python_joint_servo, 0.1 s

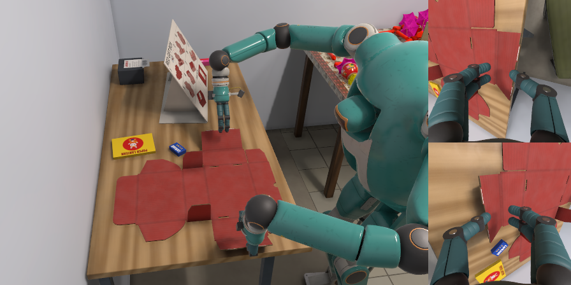R joints 60 67 -47 91 101 -74 -59, 497 -243 76, 0 45 -89, 2 89 45, 30, tips 0 -24 145, 12 23 146, -12 23 146. L joints 59 64 -46 89 99 -76 -60, 502 241 72, -1 -45 -90, 0 90 -45, 32, tips 0 26 146, 12 -23 147, -12 -23 147. Torso joints 467. Base. Camera 674 890 915, -10 -78 -62, -99 13 0
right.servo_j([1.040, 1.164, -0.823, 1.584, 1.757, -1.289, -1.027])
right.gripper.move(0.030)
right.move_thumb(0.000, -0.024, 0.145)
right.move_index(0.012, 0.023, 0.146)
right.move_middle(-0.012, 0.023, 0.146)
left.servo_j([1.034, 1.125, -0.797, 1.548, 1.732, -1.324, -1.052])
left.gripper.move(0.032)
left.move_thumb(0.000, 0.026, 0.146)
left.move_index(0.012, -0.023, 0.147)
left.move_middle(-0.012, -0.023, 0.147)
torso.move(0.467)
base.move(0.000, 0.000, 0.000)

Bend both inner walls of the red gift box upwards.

right.servo_j([1.058, 1.149, -0.821, 1.595, 1.761, -1.291, -1.002])
right.gripper.move(0.022)
right.move_thumb(0.000, -0.016, 0.143)
left.servo_j([1.055, 1.110, -0.794, 1.567, 1.737, -1.328, -1.018])
left.gripper.move(0.022)
left.move_thumb(0.000, 0.015, 0.143)
left.move_index(0.012, -0.024, 0.147)
left.move_middle(-0.012, -0.024, 0.147)
